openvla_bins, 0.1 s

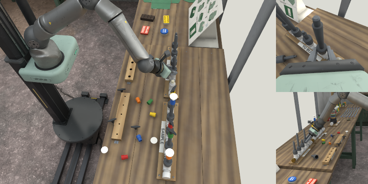R 185 -115 1135, 67 5 74, 53 67 -52, 33. Camera 959, -5 -58 -81

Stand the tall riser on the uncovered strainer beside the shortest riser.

128 128 129 128 131 132 3
